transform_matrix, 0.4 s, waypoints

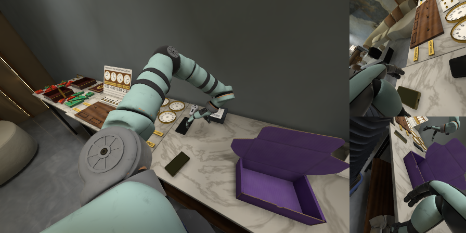R 364 -356 142, 0 1 -100, 25 97 1, 44, tips 13 11 105, 18 68 105, 4 68 105. L 421 375 180, 1 1 -100, 89 -45 1, 81, tips 13 22 96, 18 -100 98, 3 -101 98. Base. Head 55 38. Camera 82 70 630, 41 64 -65, 81 -58 -6
right matrix: -0.968 0.252 0.001 0.364 0.252 0.968 0.005 -0.356 0.000 0.005 -1.000 0.142; gripper: 0.044; thumb: 0.013 0.011 0.105; index: 0.018 0.068 0.105; middle: 0.004 0.068 0.105
left matrix: 0.451 0.893 0.015 0.421 0.893 -0.451 0.013 0.375 0.018 0.007 -1.000 0.180; gripper: 0.081; thumb: 0.013 0.022 0.096; index: 0.018 -0.100 0.098; middle: 0.003 -0.101 0.098
base: 0.000 0.000 0.000
head: 0.952 0.670

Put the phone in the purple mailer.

right matrix: -0.968 0.251 0.001 0.364 0.251 0.968 0.006 -0.356 0.001 0.006 -1.000 0.142; index: 0.017 0.068 0.105
left matrix: 0.784 0.621 0.002 0.454 0.621 -0.784 0.017 0.491 0.012 -0.012 -1.000 0.121; thumb: 0.013 0.020 0.098; index: 0.018 -0.097 0.100; middle: 0.003 -0.098 0.100
